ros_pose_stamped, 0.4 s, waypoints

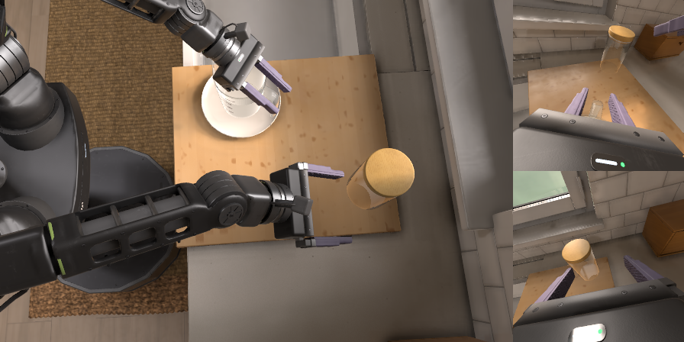R 738 -147 249, 78 1 -62, 1 -100 0, 110. L 649 113 157, 68 -44 -59, -54 -84 0, 47. Camera 580 -261 1021, 1 24 -97, 100 -6 0
right_pose: {position: {x: 0.7383, y: -0.1473, z: 0.2489}, orientation: {x: -0.900, y: -0.007, z: -0.436, w: 0.002}}
right_gripper: {position: 0.1100}
left_pose: {position: {x: 0.6493, y: 0.1130, z: 0.1570}, orientation: {x: 0.855, y: -0.249, z: 0.436, w: 0.128}}
left_gripper: {position: 0.0467}

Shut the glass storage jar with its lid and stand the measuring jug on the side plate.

right_pose: {position: {x: 0.7382, y: -0.1472, z: 0.2491}, orientation: {x: -0.900, y: -0.007, z: -0.436, w: 0.002}}
left_pose: {position: {x: 0.6493, y: 0.1124, z: 0.1585}, orientation: {x: 0.855, y: -0.249, z: 0.436, w: 0.128}}
left_gripper: {position: 0.0518}
